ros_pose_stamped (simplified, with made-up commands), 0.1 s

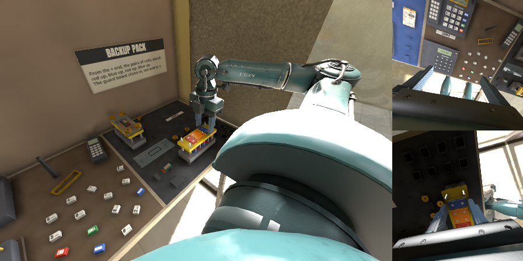R 325 -441 95, 0 0 -100, -99 11 0, 49. L 467 104 283, 0 0 -100, 0 -100 0, 110. Base. Head -53 39. Camera 81 -68 439, 47 -62 -63, -80 -61 0
right_pose: {position: {x: 0.3250, y: -0.4407, z: 0.0954}, orientation: {x: -0.667, y: 0.745, z: 0.002, w: 0.001}}
right_gripper: {position: 0.0487}
left_pose: {position: {x: 0.4671, y: 0.1045, z: 0.2830}, orientation: {x: 1.000, y: 0.001, z: 0.000, w: 0.000}}
left_gripper: {position: 0.1100}
base: {forward: 0.0000, left: 0.0000, turn_left: 0.000}
head: {pan: -0.921, tilt: 0.686}

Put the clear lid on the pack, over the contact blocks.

right_pose: {position: {x: 0.3387, y: -0.4240, z: 0.1124}, orientation: {x: -0.667, y: 0.745, z: 0.002, w: 0.001}}
left_pose: {position: {x: 0.4671, y: 0.1046, z: 0.2830}, orientation: {x: 1.000, y: 0.001, z: 0.000, w: 0.000}}
base: {forward: 0.0002, left: 0.0000, turn_left: 0.000}
